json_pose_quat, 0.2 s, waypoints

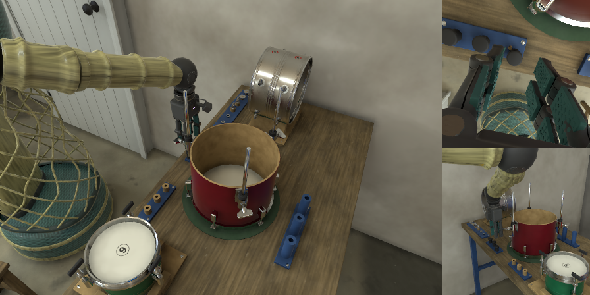R 810 -230 882, 3 -3 -100, -51 -86 1, 38. Base. Camera 904 -972 1556, 2 71 -70, 100 0 2
{"arm": {"position": [0.810, -0.230, 0.882], "rotation": [0.011, 0.965, -0.263, 0.018], "gripper": 0.038}, "base": [0.000, 0.000, 0.000]}

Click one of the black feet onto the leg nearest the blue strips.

{"arm": {"position": [0.810, -0.229, 0.880], "rotation": [0.004, 0.970, -0.241, 0.000]}}
